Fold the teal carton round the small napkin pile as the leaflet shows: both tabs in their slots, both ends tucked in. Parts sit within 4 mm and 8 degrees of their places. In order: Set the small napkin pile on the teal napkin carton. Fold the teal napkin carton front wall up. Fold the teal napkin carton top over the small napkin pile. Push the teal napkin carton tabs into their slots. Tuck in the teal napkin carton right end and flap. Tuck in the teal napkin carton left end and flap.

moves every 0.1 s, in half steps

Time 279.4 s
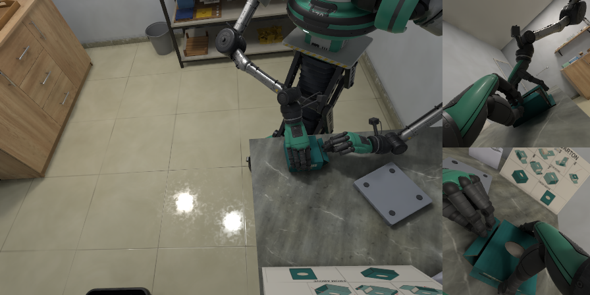C555 R548698369514599495504494400096t516478618i522610622m504606625r488605622l471606601e492645466 L569694370415552496552586502005t516467623i523448625m506446625r490458560l479460555e675630392

Lm500504499
Lt500497500i499504499m500505499
Li499504499
Lm500504499
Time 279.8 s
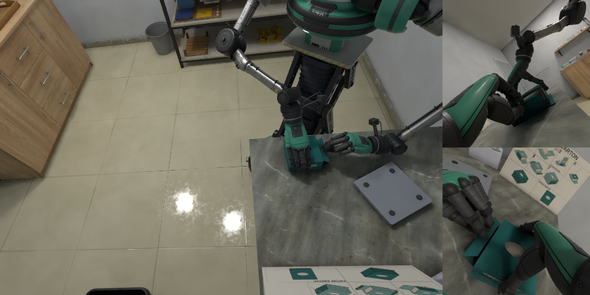C555 R548698369514599495504494400096t516478618i522610622m504606625r488605622l471606601e492645466 L570694370414552496552586502002t516466624i523449625m506448625r490458561l478460555e675630392

Lt500497499
Lr500500499
Ll500499499
Lt500498500r500500498
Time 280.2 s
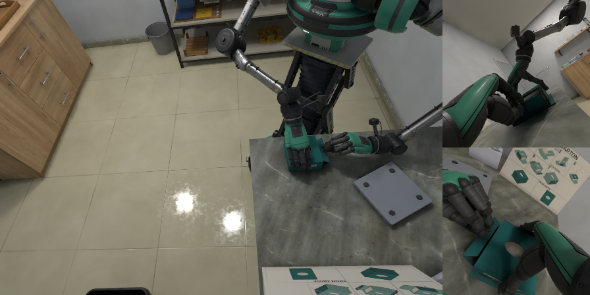C555 R548698369514599495504494400096t516478618i522610622m504606625r488605622l471606601e492645466 L570694370414552496552586502002t516466623i523450625m506449625r490459560l478460554e675630392

Lt500499500i500502499m500502499
L494502499t500500501l501500500
L492500498t500501500i500501499m500501499r500500501l501501501
L487496499t500501500r500500502l501501502
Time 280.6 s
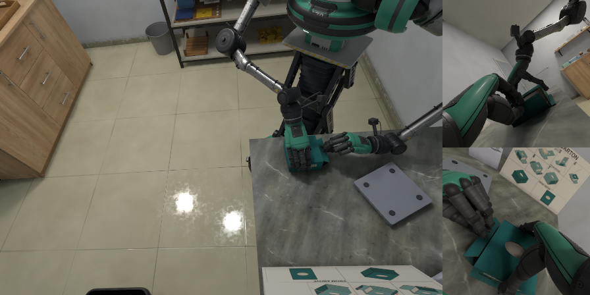C555 R548698369514599495504494400096t516478618i522610622m504606625r488605622l471606601e492645466 L569694370415552496552585502003t515468624i524450625m506449625r490459560l479460554e675630392

L484494498r500501503
L486496497t501498500l500500502
L492498498t501493498i499503499m500502499r501500500l501500500
Lr500499498l500499498
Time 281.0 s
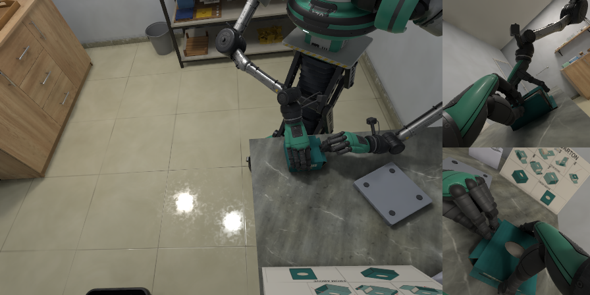C555 R548698369514599495504494400096t516478618i522610622m504606625r488605622l471606601e492645466 L567693370415552496552585502003t516467624i524450625m507449625r490459562l479460556e674630392

Lm499503499
Lt501495499r499499498
L499500498t501497500i500501500m500502500r500500499
Rr500496501l501499500 L499498498499500503500t500499500i500501500m501500500r500500501l500501501
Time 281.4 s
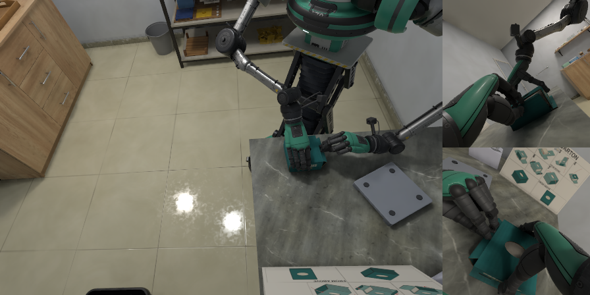C555 R548698369514599495504494400096t516478618i522610622m504606625r488605622l471606601e492645466 L567693370415552496552586502003t516468624i524450625m506450625r490458560l478459554e674630392

L501498497t500501500i500499500m501499500
L501498497501500502500t500501500i500498500m500497500
L499496498t500502500i500497500m500497500
L492494498501500497500t500502500i500496500m500496500
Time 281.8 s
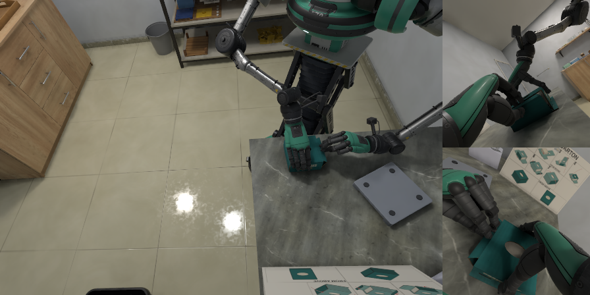C555 R548698369514599495504494400096t516478618i522610622m504606625r487605622l472605601e492645466 L567692370414551496551586502009t515471624i524448625m507447625r490458561l478460555e675630392

L487494499500500493500t500505500i500490500m500491500r500500502l501500501
L484494498501500490500t500505499i500490500m500490500l501501502
L484496498499500491500t500504500i500492501r500500502l501501503
L486498497500500493500t500503500r500500502l500500502
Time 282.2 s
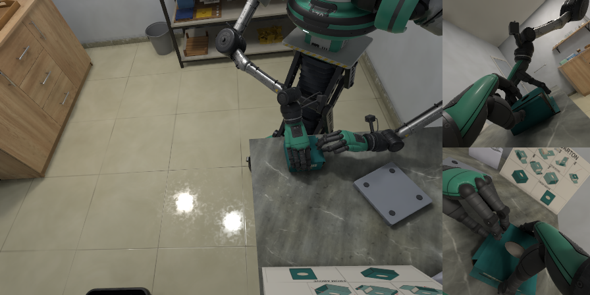C555 R548698369514599495504494400096t516478618i522610622m504606625r487605622l472605601e492645466 L564691370418556496556583502024t515476624i524437625m507437625r490458563l479461558e675628390

L486500497500500493500l500500502
L486500497500500493500r500500502
L486500497501500494500t499500501r500501501
Lr500501501
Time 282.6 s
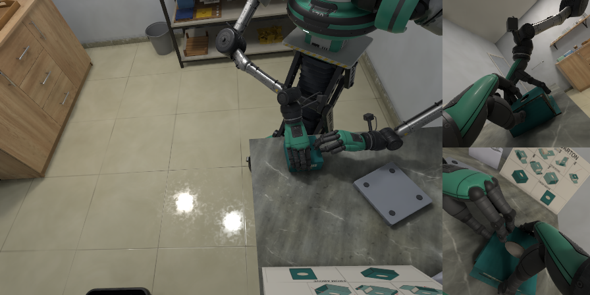C555 R548698369514599495504494400096t516478618i521610622m504606625r487605622l472605601e492645466 L562691370420560497560580502027t515478624i524436626m507436625r490459565l479461559e675627389

Rm501498500l499500501 Lt499499501r500501501
hold
Lt499498500
Rl500497502
Lt499498500
R499500498500500500500 Lt499498500
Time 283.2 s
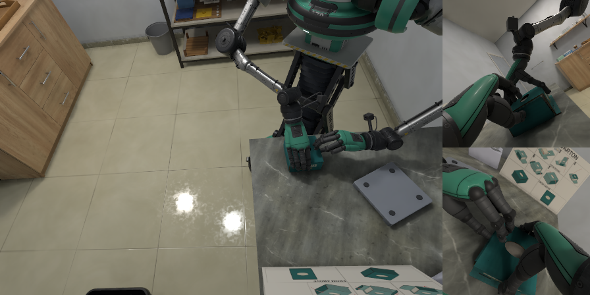C555 R548698369514599495504494400096t516478618i521610622m505606625r487605622l471606601e492645466 L563691370421561497561580502026t515477625i524436626m507436625r490460566l479461559e675627389

hold
Lt499498500
Lt499498500
R503502501
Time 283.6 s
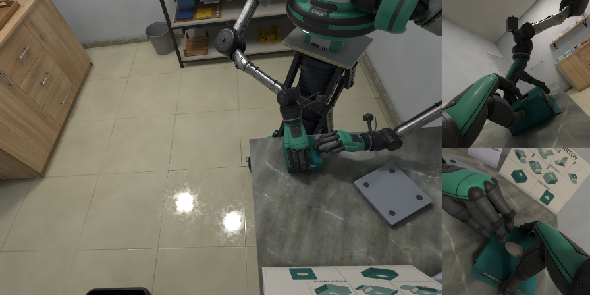C555 R548697369514599495504494400096t516478618i521610622m505606625r487605622l471605602e491645466 L562691370421561497561580502025t515476625i524436626m507436625r490460566l479461559e675627389

R500500500
hold
hold
hold
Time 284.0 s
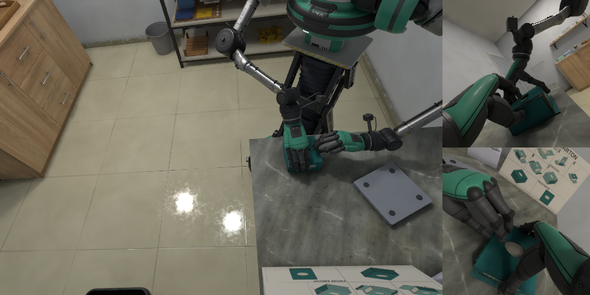C555 R547697369514599495504494400096t516478618i521610622m505606625r487605622l471605602e491645467 L562691370420561497560580502024t515476625i524436626m507436625r490460566l479461559e675627389

R504506502t498505502i500490503m500498500 L503500501t500501499i500497499m500497500
R507510503502500499500t497502501i500496502m500499500r500499500l500499501 L507498500500498500500t500508499i500491499m500491500
Rt500499500i500501500m500501500r500501500l500501500 L514494500t500516499i500486500m500486500
R505508504i500500499m500501500r500501500l500502499 L524490501501496497500t500519500i500483500m500483500
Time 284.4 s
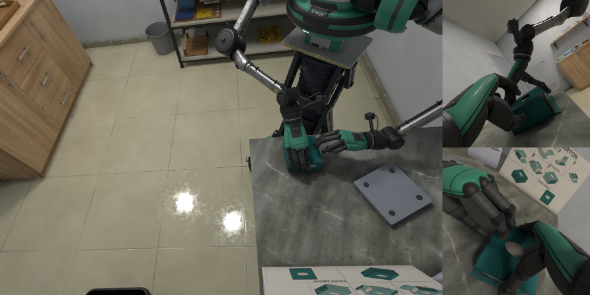C555 R548698369515599495504494400096t515477617i521613621m505607625r487606621l471606601e492645466 L564690370421561496561579503040t514483624i524428625m507428625r490460566l479461559e675626389

R504506502t505498499i500500499m500502500r500501500l501500500 L533480503502492492500t500518500i500483500m500483500
R504504502t501498498m500502499r500502499l500502499 L537470505501490487500i500487500m499487500e516422480
R502502503t499496497i501504497m500505497r500505498l500504497 L527472509502490489500t501504500e512432485
R501500502t498491492i500505494m500511492r501511493l500510491 L516474513503494493500t501499500m500497500e523476528
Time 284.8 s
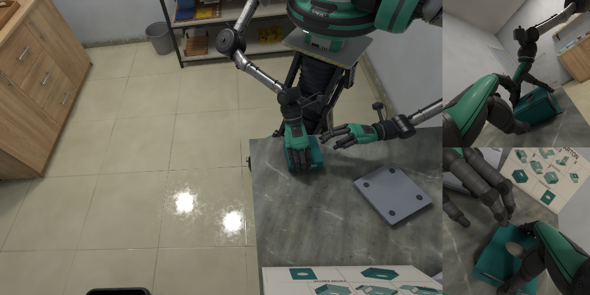C555 R548697369515599495504495400096t517474615i521616620m505610624r487609620l471608600e492645466 L571686371426567492566575508075t515500624i524410625m506410625r490460566l479461559e679612386

R500498500t496489488i500515485m500518487r501520486l499513488 L512476511503496493500t500497500e547524598
Rt498490489i500515485m500513490r501516488l498515485 L518480505501494490500e547548634
R501492502t502493493i500510491m500511491r500509493 L520480501501490490500e528546627
R501488502t503498499i500502499r500505496 L519478504501490490500e514536617
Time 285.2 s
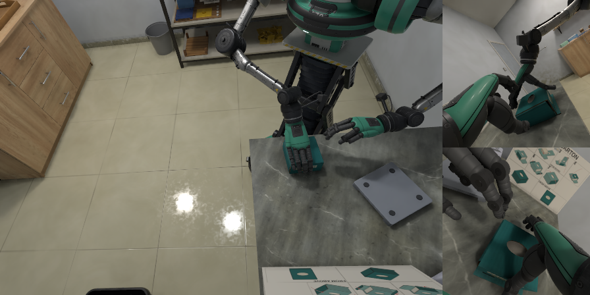C555 R549697370515599495504495400096t513464605i521631605m504627611r488628607l470623585e492645466 L574681372431571489570570512073t515498624i524409625m507409625r490460566l479461559e687619410

R497482499 L519476504501492490500e503534615
R497478499 L518476502502492489500e491536611
R498468501498500501500r500501499 L518480502502490489500e484530596
R499454506496500501500 L517482503502492489500e484520575
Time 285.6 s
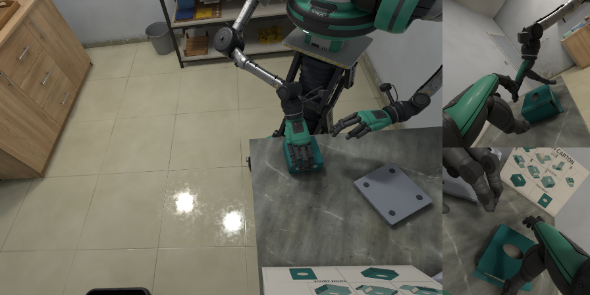C555 R548692370514599495504494400096t515463606i521630607m504630608r488631605l469625583e490644466 L579676372437576485574565518073t515497624i524409625m507409625r490460566l479461559e686626433

R495448515488500500500 L512490504503496493500e490510543
R492446524478500500500 L504496502501498497500e495504518
R492450532473500499500
R491454534470500498500
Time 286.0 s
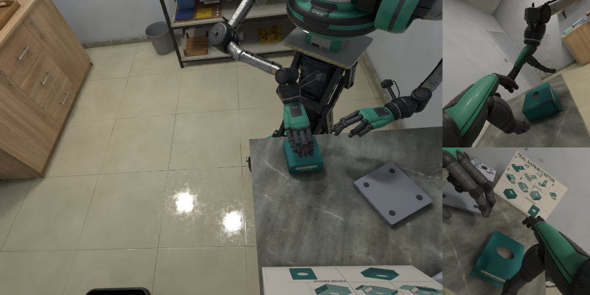C555 R547679375515596478504477403096t515463606i521630607m504630608r488631604l469625583e485643474 L580675373440578484576562520073t515497624i524409625m507409625r490460566l479461559e685627439

R491464530475500498500
R494474523482500498500
R499486513490500499500
R499494503
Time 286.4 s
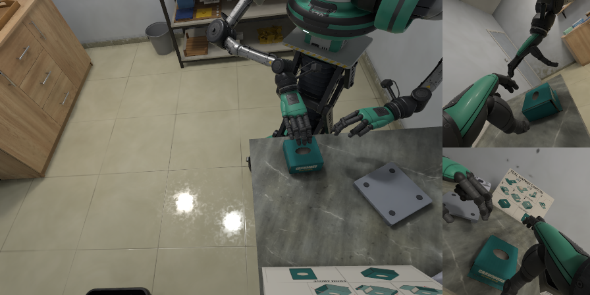C555 R546674379515593466504465406096t515463606i521630607m504630608r488631604l469625583e483645483 L580675373440578484576562520073t515497624i524409625m507409625r490460566l479461559e685627439

hold
R499500498500500500500
L500500500
hold
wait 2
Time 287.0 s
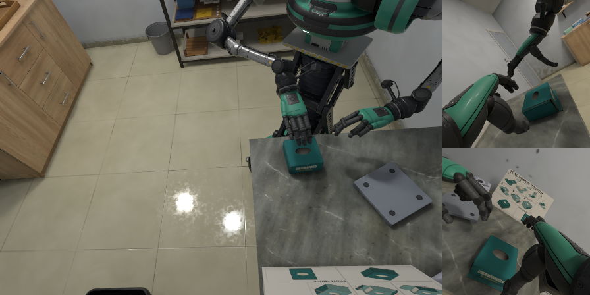C555 R545674378515593466504465406096t515463606i521630607m504630608r488631604l469625583e483645483 L580675373440578484576562520073t515497624i524409625m507409625r490460566l479461559e685627439

hold
L498498501
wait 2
L501500502
hold
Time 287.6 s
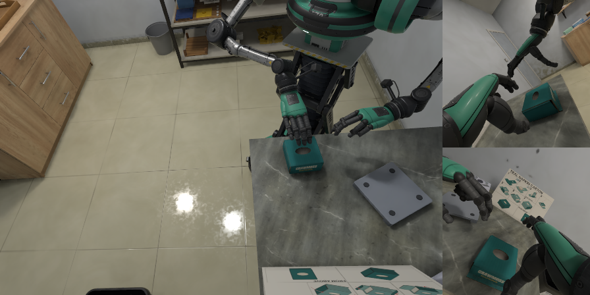C555 R545674378515593466504465406096t515463606i521630607m504630608r488631604l469625583e483645483 L580675373440578484576562520073t515497624i524409625m507409625r490460566l479461559e685627439

L500500500
hold
hold
hold
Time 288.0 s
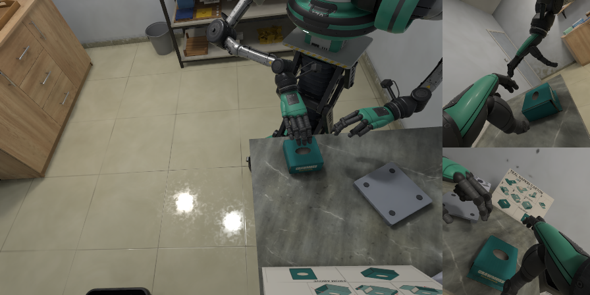C555 R545674378515593466504465406096t515463606i521630607m504630608r488631604l469625583e483645483 L580675373440578484576562520073t515497624i524409625m507409625r490460566l479461559e685627439

hold
hold
hold
hold
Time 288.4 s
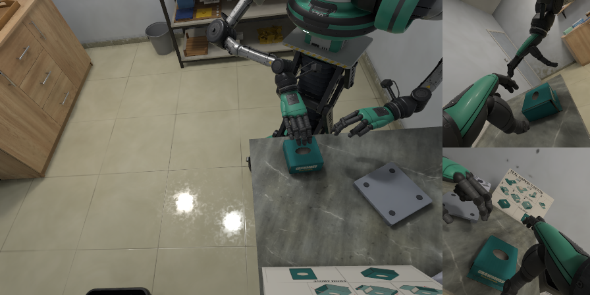C555 R545674378515593466504465406096t515463606i521630607m504630608r488631604l469625583e483645483 L580675373440578484576562520073t515497624i524409625m507409625r490460566l479461559e685627439

done
